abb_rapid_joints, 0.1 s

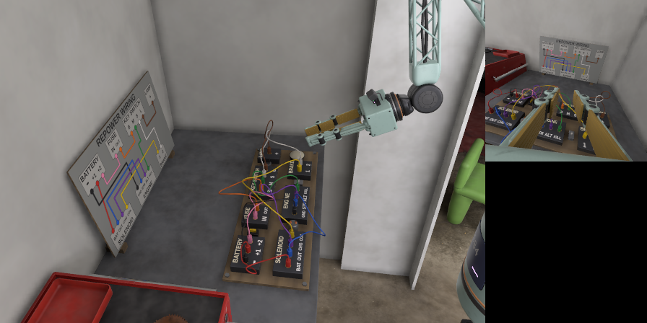R joints 64 59 140 -66 -75 -19, 543 -381 268, 92 12 -38, 13 -99 0, 39. Torso joints 332. Base. Camera 528 738 1027, 17 -77 -61, -98 -18 -6
MoveAbsJ [64.3,59.1,140.2,-65.6,-74.9,-18.9], vmax, fine, tool0;
g_MoveTo 39.4;
Set_torso [331.8];
Set_base [0.0,0.0,0.0];

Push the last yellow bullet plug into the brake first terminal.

Stop;
